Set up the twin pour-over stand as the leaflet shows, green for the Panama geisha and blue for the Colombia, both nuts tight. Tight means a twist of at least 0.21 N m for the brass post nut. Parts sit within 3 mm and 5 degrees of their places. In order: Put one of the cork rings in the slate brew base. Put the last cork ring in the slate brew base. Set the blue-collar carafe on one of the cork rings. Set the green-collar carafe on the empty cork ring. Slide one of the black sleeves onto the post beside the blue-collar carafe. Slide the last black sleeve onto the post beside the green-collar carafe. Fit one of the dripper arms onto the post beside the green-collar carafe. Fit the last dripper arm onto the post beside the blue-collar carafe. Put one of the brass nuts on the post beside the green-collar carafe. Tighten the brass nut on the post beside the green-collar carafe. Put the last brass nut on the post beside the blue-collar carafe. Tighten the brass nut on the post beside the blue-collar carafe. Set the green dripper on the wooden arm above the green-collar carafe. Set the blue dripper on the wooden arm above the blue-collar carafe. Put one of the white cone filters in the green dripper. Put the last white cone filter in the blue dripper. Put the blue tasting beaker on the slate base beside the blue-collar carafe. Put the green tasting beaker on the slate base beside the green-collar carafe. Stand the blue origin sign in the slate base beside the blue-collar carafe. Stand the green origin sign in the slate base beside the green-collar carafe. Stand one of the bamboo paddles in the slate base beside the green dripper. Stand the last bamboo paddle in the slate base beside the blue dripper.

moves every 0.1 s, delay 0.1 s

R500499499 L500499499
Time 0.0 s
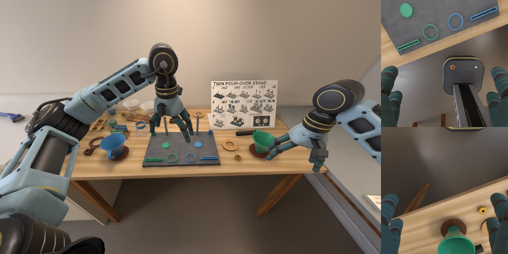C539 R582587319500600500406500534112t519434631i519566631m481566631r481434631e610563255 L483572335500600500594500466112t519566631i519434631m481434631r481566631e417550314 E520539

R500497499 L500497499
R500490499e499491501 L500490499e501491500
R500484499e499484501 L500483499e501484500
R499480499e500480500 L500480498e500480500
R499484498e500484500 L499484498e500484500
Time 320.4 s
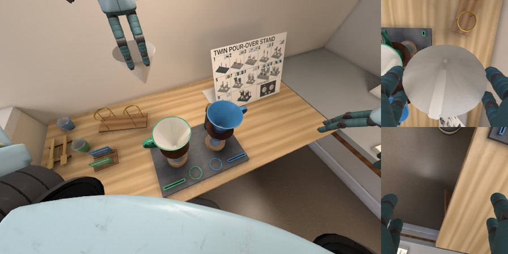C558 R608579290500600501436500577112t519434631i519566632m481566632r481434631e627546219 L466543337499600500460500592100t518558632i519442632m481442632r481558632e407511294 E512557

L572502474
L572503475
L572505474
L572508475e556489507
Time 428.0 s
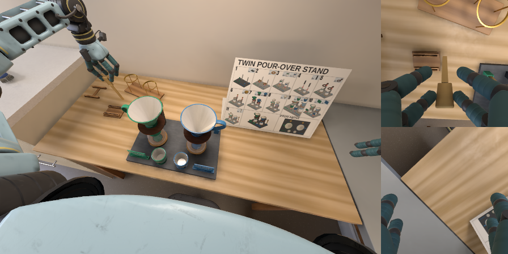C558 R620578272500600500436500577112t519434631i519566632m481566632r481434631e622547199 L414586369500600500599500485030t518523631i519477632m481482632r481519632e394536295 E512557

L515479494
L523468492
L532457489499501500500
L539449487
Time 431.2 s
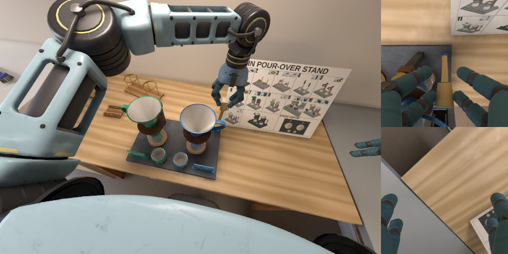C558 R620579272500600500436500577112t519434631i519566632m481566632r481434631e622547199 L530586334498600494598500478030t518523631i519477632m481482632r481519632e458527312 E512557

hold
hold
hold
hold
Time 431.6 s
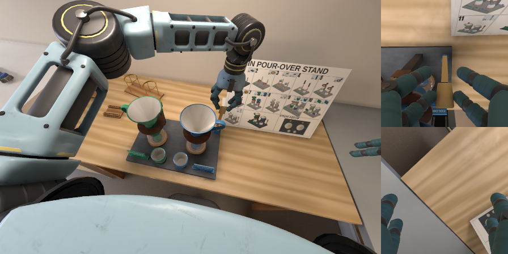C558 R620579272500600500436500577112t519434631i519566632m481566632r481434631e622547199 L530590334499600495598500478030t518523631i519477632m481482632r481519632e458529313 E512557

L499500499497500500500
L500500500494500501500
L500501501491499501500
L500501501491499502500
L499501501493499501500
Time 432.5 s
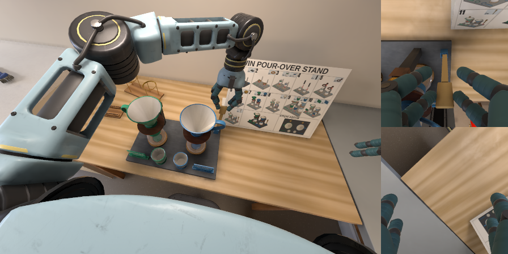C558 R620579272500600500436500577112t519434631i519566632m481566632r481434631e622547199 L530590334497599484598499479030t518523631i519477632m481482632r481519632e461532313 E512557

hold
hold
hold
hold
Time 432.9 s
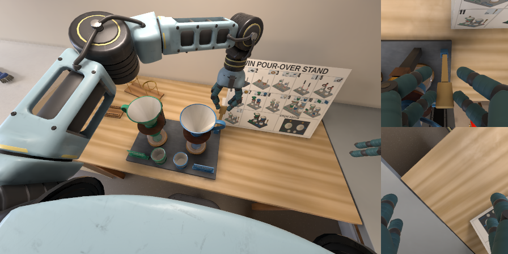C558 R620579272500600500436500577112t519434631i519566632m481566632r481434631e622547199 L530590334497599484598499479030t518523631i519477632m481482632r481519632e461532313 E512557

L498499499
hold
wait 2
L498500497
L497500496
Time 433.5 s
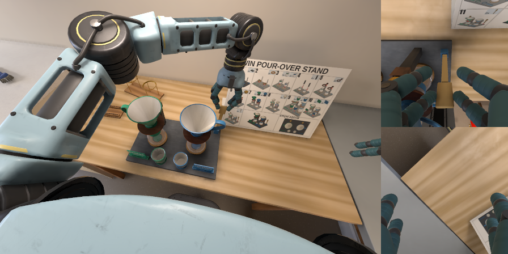C558 R620579272500600500436500577112t519434631i519566632m481566632r481434631e622547199 L530590334497599484598499479030t518523631i519477632m481482632r481519632e461532313 E512557

hold
L497499497
hold
hold
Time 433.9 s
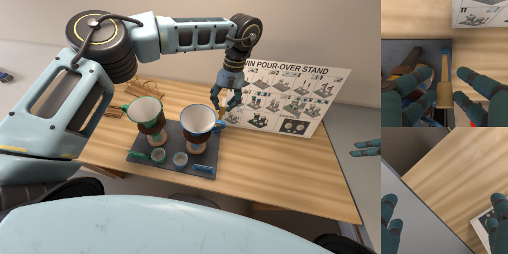C558 R620579272500600500436500577112t519434631i519566632m481566632r481434631e622547199 L529590334497599484598499479030t518523631i519477632m481482632r481519632e460532313 E512557

hold
L499500498
L500500498
L500501498
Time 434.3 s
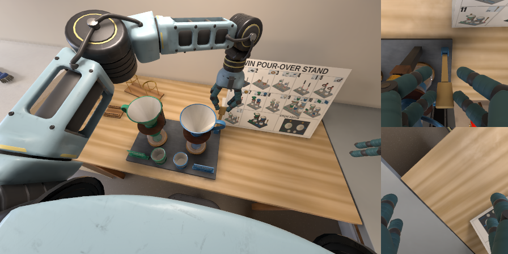C558 R620579272500600500436500577112t519434631i519566632m481566632r481434631e622547199 L529590333497599484598499479030t518523631i519477632m481482632r481519632e460532313 E512557

L500503498
L499505498
L499507499
L498507499
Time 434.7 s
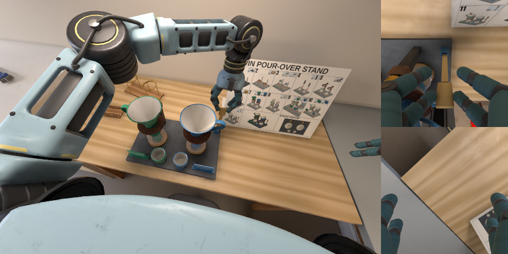C558 R620579272500600500436500577112t519434631i519566632m481566632r481434631e622547199 L530591333497599484598499479030t518523631i519477632m481482632r481519632e460532313 E512557

L498506499
L499504499
Lm500500499
hold
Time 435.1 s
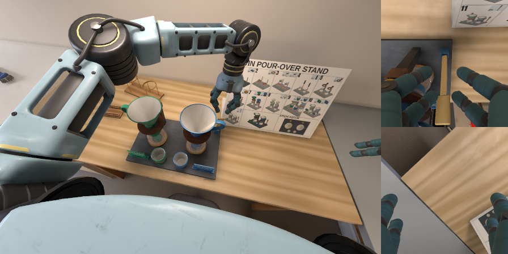C558 R620579272500600500436500577112t519434631i519566632m481566632r481434631e622547199 L530593333497599484598499479030t518523631i519477632m481484632r481518631e460533313 E512557

hold
hold
hold
L495497500
L490492502
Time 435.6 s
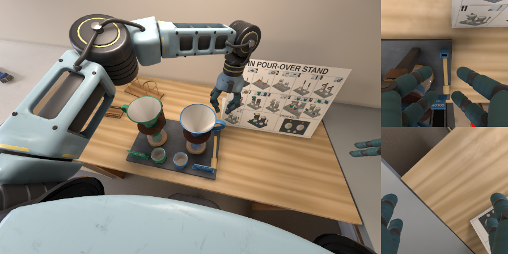C558 R620579272500600500436500577112t519434631i519566632m481566632r481434631e622547199 L530593333497599484598499479030t518523631i519477632m481483631r481517631e460533313 E512557

L480484505501500500500
L469475509
L457466512502500499500
L448460514502500499500
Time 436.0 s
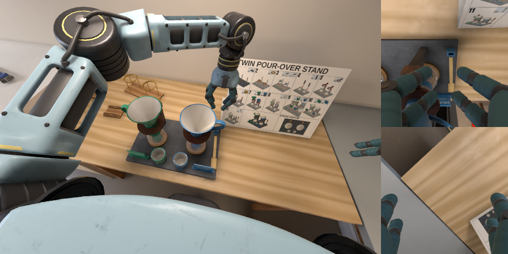C558 R620579272500600500436500577112t519434631i519566632m481566632r481434631e621547199 L524588335497599485598499479030t518523631i519477632m481483631r481517631e455531314 E512557

L441457514502500500500
L436457514502500500500
L432461511502500500500
L429466508502500500500e443487487
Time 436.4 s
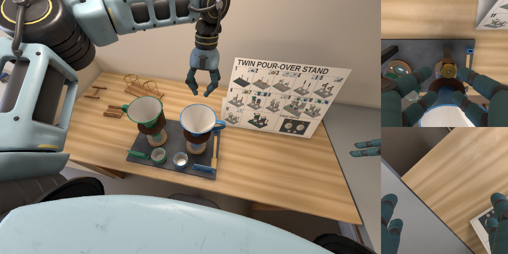C558 R620579272500600500436500577112t519434631i519566632m481566632r481434631e622547199 L504574340499599488598499479030t518523631i519477632m481483631r481517631e436524313 E512557

L426473504502500500500e440491483
L423480500502500501500
L422487495502500501500
L420492492502500501500
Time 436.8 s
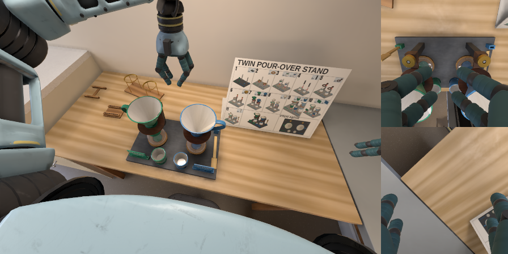C558 R620579272500600500436500577112t519434631i519566632m481566632r481434631e622547199 L481567341499600491598499480030t518523631i519477632m481483631r481517631e416522307 E512557

L420496490502500500500
L420498488502500500500
L421501486502500500500
L421503484502501501500
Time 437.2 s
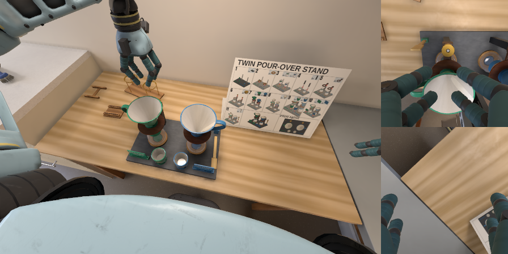C558 R620579272500600500436500577112t519434631i519566632m481566632r481434631e622547199 L457566338500600494598499480030t518523631i519477632m481483631r481517631e397528296 E512557

L423506481502501501500
L424510477502500501500
L426514473502500500500
L428517469
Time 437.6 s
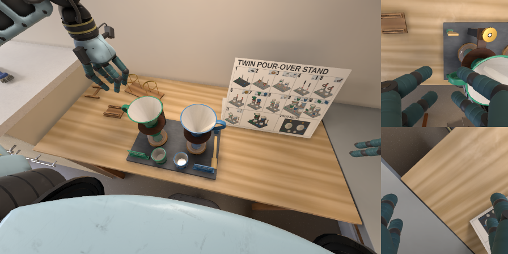C558 R620579273500600500436500577112t519434631i519566632m481566632r481434631e622547200 L437568333500600497598499479030t518523631i519477632m481483631r481517631e386534285 E512557

L432519466502500500500
L437521464
L445520466501500501500e487537447
L454518470501500501500
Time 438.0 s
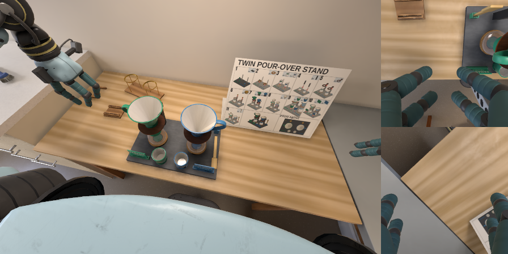C558 R620579273500600500436500577112t519434631i519566632m481566632r481434631e622547200 L416574323501600499598499479030t518523631i519477632m481483631r481517631e377546267 E512557

L467514478
L478510485
L488505491
L494502495
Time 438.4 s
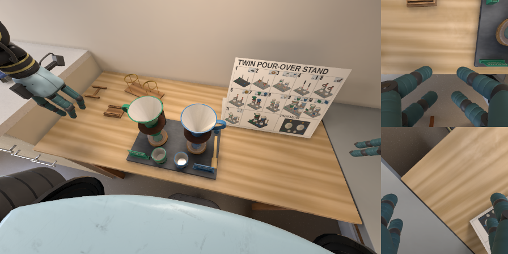C558 R620578273500600500436500577112t519434631i519566632m481566632r481434631e622547200 L406578317501600500598499479030t518523631i519477632m481483631r481517631e375555255 E512557

hold
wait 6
L501500499
hold
hold
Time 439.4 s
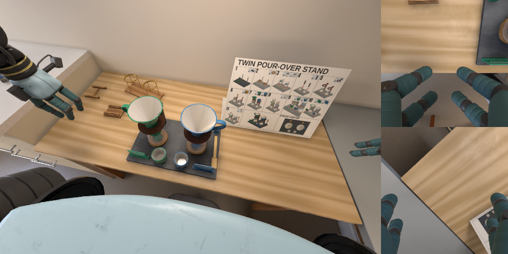C558 R620578273500600500436500577112t519434631i519566632m481566632r481434631e622547200 L405578316500600500598500479030t518523631i519477632m481483631r481517631e375556253 E512557

hold
hold
B498504500
B493514499
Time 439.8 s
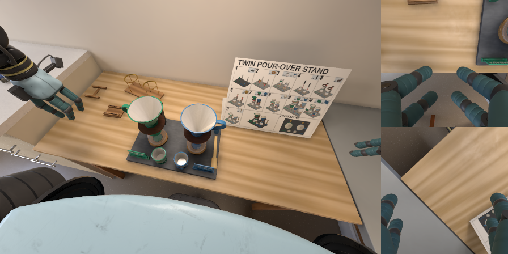C558 R620578273500600500436500577112t519434631i519566632m481566632r481434631e622547200 L405579316500600500598500479030t519523631i519477632m481483631r481517631e375556254 E512557

L498500499 B486528499
B479541499
B475549499
B475550498
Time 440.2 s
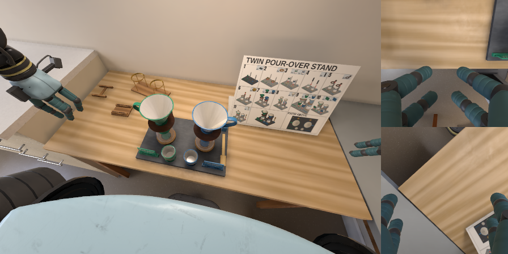C558 R619579272500600500436500577112t519434631i519566632m481566632r481434631e624546200 L404578316500600500598500479030t518523631i519477632m481483631r481517631e376556253 E512557

B478546498
B482536498
B489521499
hold
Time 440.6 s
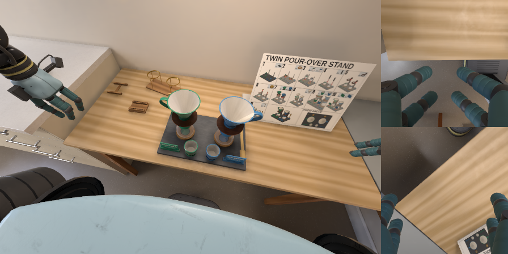C557 R621578273500600500436500577112t519434631i519566632m481566632r481434631e625547201 L406579316501600500598499479030t518523631i519477632m481483631r481517631e378556254 E512557

hold
hold
hold
hold
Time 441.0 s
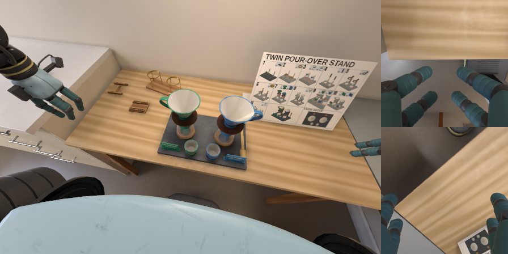C558 R620579273500600500436500577112t519434631i519566632m481566632r481434631e621547200 L405578316500600500598500479030t518523631i519477632m481483631r481517631e374555253 E512557

hold
hold
hold
R500500504501502501500t500505500i500495499m500495499r500505500
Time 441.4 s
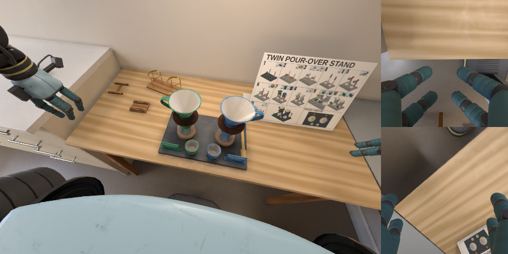C558 R620578273500600500436500577112t519434631i519566632m481566632r481434631e623547200 L405579316500600500598500479030t518523631i519477632m481483631r481517631e375556254 E512557

R497500509503505502500t500513500i500488499m500488499r500512500
R493499522506512504500t500513500r500512500
R488500534509519507500t500512500i500489500m500489500r500512500
R482500547511526511500t500512500i500488500m500488500r500511500
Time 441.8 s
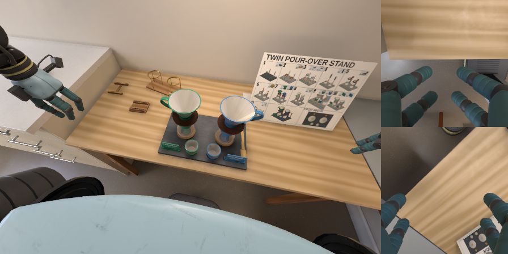C557 R619578277498600503442496581094t519446631i519556631m481556631r481445631e623546201 L405579316500600500598500479030t518523631i519477632m481483631r481517631e375556254 E512557

R475500556513531514500t500513500i500488500m500488500r500512500
R467500559514535517500t500512500i500488500m500488500r500512500
R459501558515536520500t500512500i500488500m500488500r500511500
R451504553514537522500t500512500i500488500m500488500r500512500
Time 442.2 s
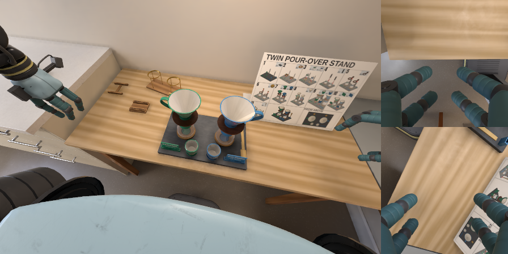C558 R609579296485597521478476595064t519462631i519541631m481541631r481459631e626546211 L405579316500600500598500479030t518523631i519477632m481483631r481517631e375556253 E512557

R446508547513536524500t500512500i500488500m500488500r500512500
R443517538511535526500t500511500i500488500m500488500r500512500
R442527531511534528500t500505500i500489500m500488500r500512500
R444540521510533530500t500504500i500495500m500495500r500505500
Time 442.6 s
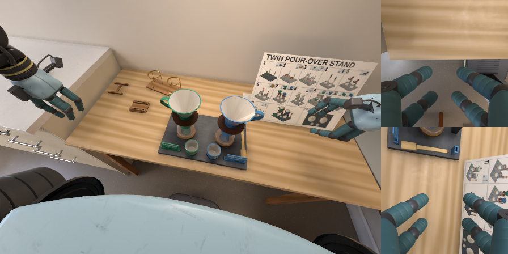C558 R592583310474588540522465591038t519475631i519528631m481528631r481472631e627546215 L405579316500600500598500479030t518523631i519477632m481483631r481517631e375556253 E512557

R448550513509532532500t500502500i500495500m500495500r500505500
R452557505507530534500t500504500i500495499m500495499r500505499
R456561499506529535500t500501500i500499500m500499500r500501500
R459561496505526535500i500499500m500499500r500501500
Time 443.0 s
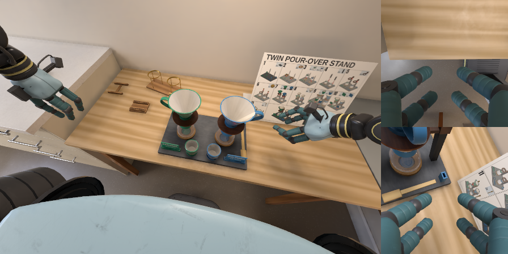C558 R578597315464575555557471577030t519477631i519523631m481523631r481477631e626547214 L405579316500600500598500479030t518523631i519477632m481483631r481517631e375556253 E512557

R462558495504523533500
R463549495503517528500
R464540495502512523500
R468529496502506516500
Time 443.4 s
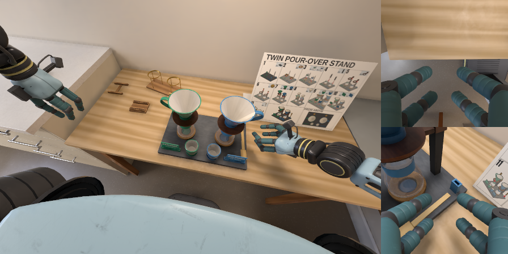C558 R567614315457560568580491559031t519477631i519523631m481523631r481477631e627550216 L405579316500600500598500479030t518523631i519477632m481483631r481517631e375556253 E512557

R475519497501503510500
R483510498
R491504499
hold
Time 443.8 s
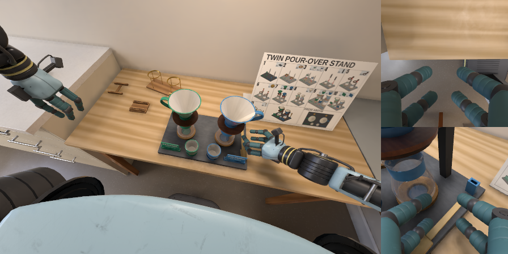C558 R559620314453554570583500556031t519477631i519523631m481523631r481477631e627555223 L405579316500600500598500479030t518523631i519477632m481483631r481517631e375556253 E512557

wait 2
R500500499
hold
R500501500
R498505503500498500500
R496510506500497500500
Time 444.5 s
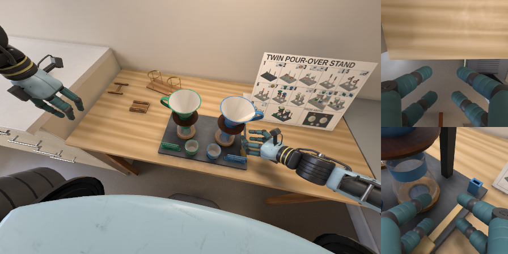C558 R559621315453554570583500556031t519477631i519523631m481523631r481477631e627555223 L405579316500600500598500479030t518523631i519477632m481483631r481517631e375556253 E512557

R495514506
R496515503
R498513501
R499510499
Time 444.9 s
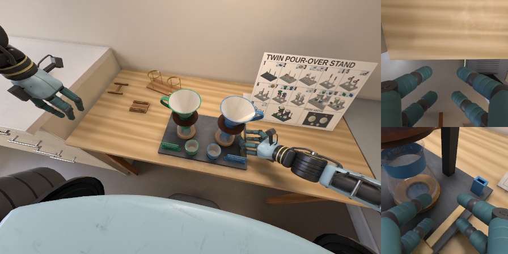C558 R558625316451554569582500558031t519477631i519523631m481523631r481477631e627559226 L405579316500600500598500479030t518523631i519477632m481483631r481517631e375556253 E512557

R500508499500498500500
R500505499500496500500
R499503499500493500500
R499501499500491500500
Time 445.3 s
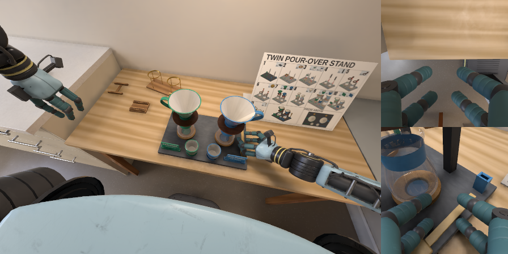C558 R557627316449554567580500561031t519477631i519523631m481523631r481477631e627559228 L405579316500600500598500479030t518523631i519477632m481483631r481517631e375556253 E512557

R498500499500489500500
R500500500500488500500
R501500501500488500500
R503500500500488500500m500499500
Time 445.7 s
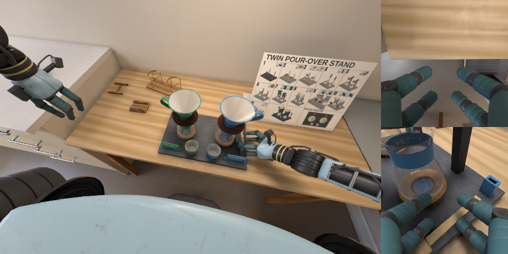C558 R557627316442554561573500569031t519477631i519523631m481523631r481477631e627555232 L405579316500600500598500479030t518523631i519477632m481483631r481517631e375556254 E512557

R503500500500487500500e499479523
R502500498500486499500
R500500498500484499500
R500500498500483499500
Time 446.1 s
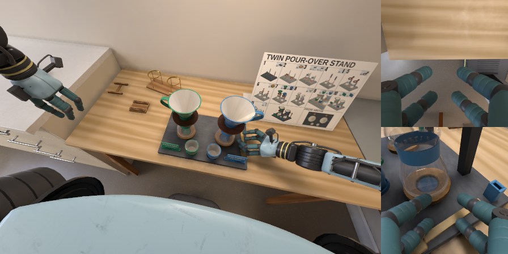C558 R557627316434553553563500578031t519477631i519523631m481523631r481477631e626548238 L405578316500600500598500479030t518523631i519477632m481483631r481517631e375556253 E512557

R499500499499482500500
R499500500499482500500
R499500500499483500500e495498518
R500500500500484500500
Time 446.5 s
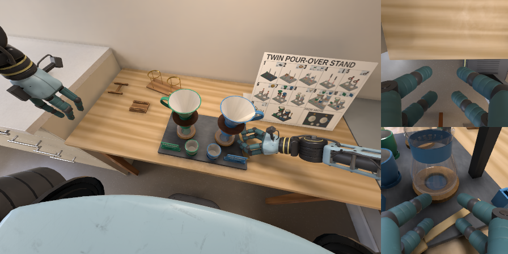C558 R557627316426554539547500588031t519477631i519523631m481523631r481477631e625545244 L405578316500600500598500479030t518523631i519477632m481483631r481517631e375556253 E512557

R500500500
Rm500501500
hold
hold
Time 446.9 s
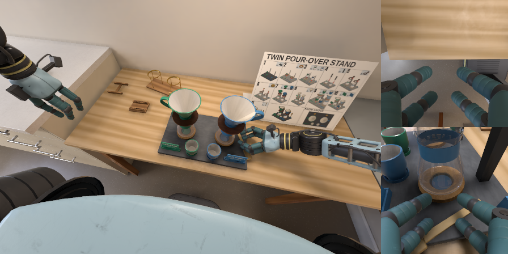C558 R556627316421554531536500593031t519477631i519523631m481523631r481477631e624545248 L405578316500600500598500479030t518523631i519477632m481483631r481517631e375555253 E512557

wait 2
R500500499500499500500
R500500500500495500500r500500499e499502504
R500500501500490500500e498506508
R500500502500486500500
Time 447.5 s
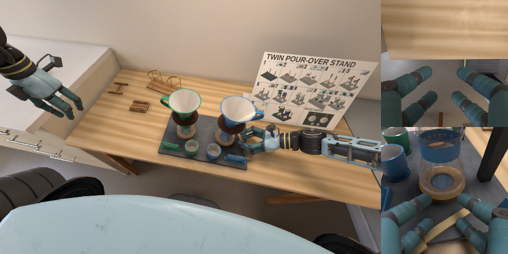C558 R556627316421554529534500594031t519477631i519523631m481523631r481477631e624545249 L405578316500600500598500479030t518523631i519477632m481483631r481517631e375556253 E512557

R500500503500484500500e495507516
R500500503500483499500
R500500504500483499500r500500501
R500500504500483500500
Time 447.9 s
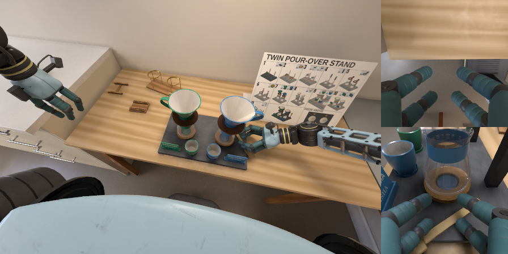C558 R556627317417554515518500598031t519477631i519523631m481523631r481477630e622548253 L405578316500600500598500479030t518523631i519477632m481483631r481517631e375556253 E512557

R500500504500483500500
R500500504500484500500e489508521 Le500500500
R501500505501485500500e489510519
R501500503501488500500e492511513
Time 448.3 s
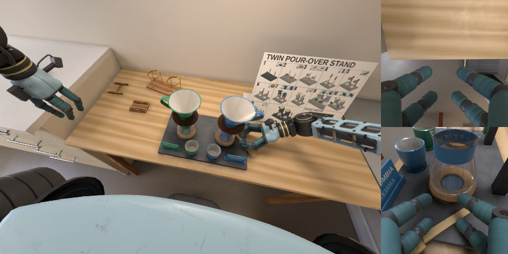C558 R556627318416554498498500600031t519477631i519523631m481523631r481476632e618549261 L405578316500600500598500479030t518523631i519477632m481483631r481517631e375556253 E512557

R501500502501491500500r500502499
hold
hold
hold
